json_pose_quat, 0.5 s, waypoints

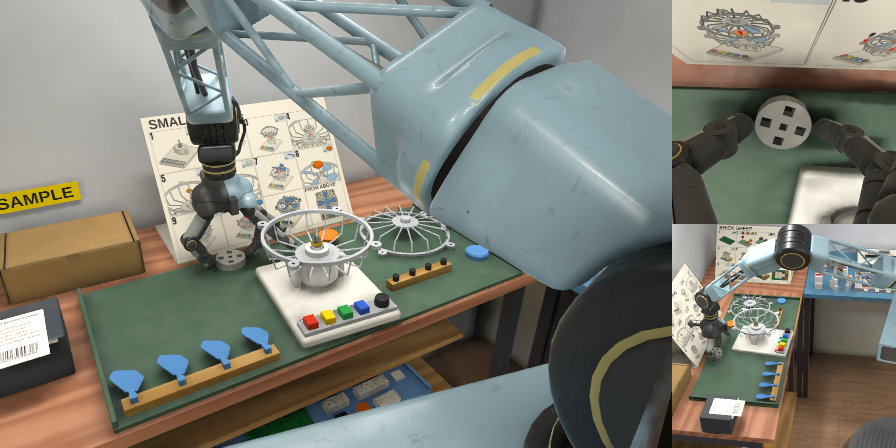R 859 142 27, 1 -3 -100, 19 -98 3, 62, tips 0 -43 169, 30 124 157, 0 42 172, -30 119 162. Camera -49 235 566, 84 -29 -46, -32 -95 1
{"arm": {"position": [0.859, 0.142, 0.027], "rotation": [0.016, 0.995, 0.098, 0.006], "gripper": 0.062, "thumb": [0.000, -0.043, 0.169], "index": [0.030, 0.124, 0.157], "middle": [0.000, 0.042, 0.172], "ring": [-0.030, 0.119, 0.162]}}

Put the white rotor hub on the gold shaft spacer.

{"arm": {"position": [0.859, 0.142, 0.021], "rotation": [0.017, 0.995, 0.097, 0.006], "gripper": 0.053, "thumb": [0.000, -0.041, 0.168], "index": [0.030, 0.119, 0.162], "middle": [0.000, 0.034, 0.167], "ring": [-0.030, 0.121, 0.161]}}
